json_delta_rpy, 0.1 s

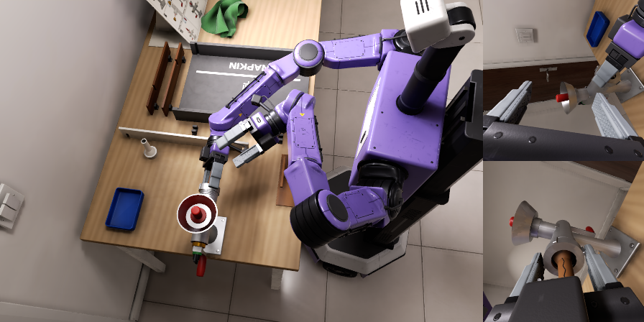R 508 310 139, -17 99 -1, 43 7 -90, 64. L 453 250 280, 66 69 -28, -34 -6 -94, 94. Base. Camera 237 639 1156, 19 -39 -90, -95 -32 -6

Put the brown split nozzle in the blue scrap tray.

{"right": {"position": {"x": 1.0, "y": -6.0, "z": 0.2}, "rotation": {"roll": -1.2, "pitch": -0.5, "yaw": 0.0}, "grip": 0.40}}
